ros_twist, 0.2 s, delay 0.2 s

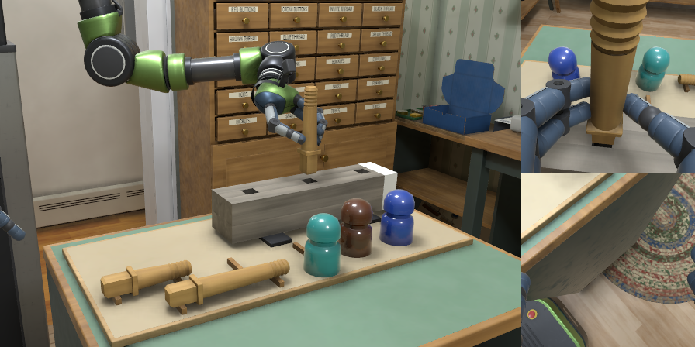R 515 -7 83, 39 43 -82, 80 -60 7, 126, tips 0 -75 146, 12 74 147, -12 74 147. L 487 537 177, 89 6 -45, 5 -100 -3, 21, tips 0 19 144, 12 -18 146, -12 -20 146. Base. Camera 1310 -27 433, -83 47 -32, 49 87 2

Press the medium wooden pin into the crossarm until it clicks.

right_twist: {linear: {x: 0.000, y: 0.000, z: 0.000}, angular: {x: 0.00, y: 0.00, z: 0.00}}
right_gripper: {position: 0.126}
right_thumb: {thumb_x: 0.000, thumb_y: 0.000, thumb_z: 0.000}
right_index: {index_x: 0.000, index_y: 0.000, index_z: 0.000}
right_middle: {middle_x: 0.000, middle_y: 0.000, middle_z: 0.000}
left_twist: {linear: {x: 0.004, y: 0.003, z: -0.023}, angular: {x: -0.02, y: 0.00, z: 0.00}}
left_gripper: {position: 0.005}
left_thumb: {thumb_x: 0.000, thumb_y: 0.000, thumb_z: 0.000}
left_index: {index_x: 0.000, index_y: 0.000, index_z: 0.000}
left_middle: {middle_x: 0.000, middle_y: 0.000, middle_z: 0.000}
cmd_vel: {linear: {x: 0.000, y: 0.000}, angular: {z: 0.00}}
